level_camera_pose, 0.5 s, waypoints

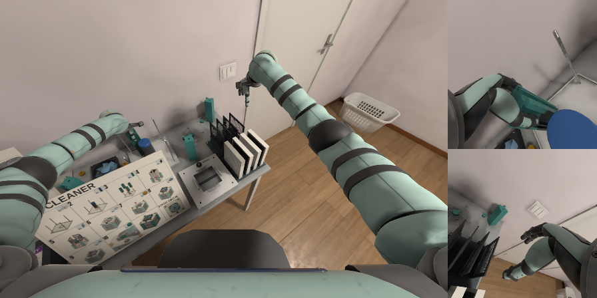R 87 401 584, 0 100 0, -24 0 97, 68, tips 13 -1 105, 18 80 105, 3 79 106. L -450 571 520, 0 100 1, 55 1 -84, 52, tips 13 -7 104, 18 -72 105, 3 -71 105. Base. Head 0 52. Camera 706, 0 79 61, 100 0 0
R522600396500600500476500597068t500500500i500500500m500500500 L387643380500600501555501416052t500500500i500500500m500500500 B500500500 E500500

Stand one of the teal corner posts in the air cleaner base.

L386648380501600503554502416052 E500499
